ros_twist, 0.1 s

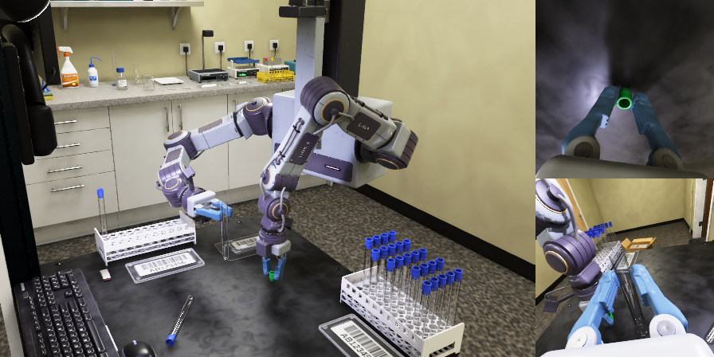R 394 -16 184, 4 100 0, 100 -4 0, 14. L 310 70 25, 0 0 -100, 0 100 0, 15. Base. Camera 1114 764 673, -70 -62 -35, -67 74 1

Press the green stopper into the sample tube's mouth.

right_twist: {linear: {x: 0.000, y: 0.000, z: 0.000}, angular: {x: 0.00, y: 0.00, z: 0.00}}
right_gripper: {position: 0.000}
left_twist: {linear: {x: 0.000, y: 0.000, z: 0.000}, angular: {x: 0.00, y: 0.00, z: 0.00}}
left_gripper: {position: 0.000}
cmd_vel: {linear: {x: 0.000, y: 0.000}, angular: {z: 0.00}}
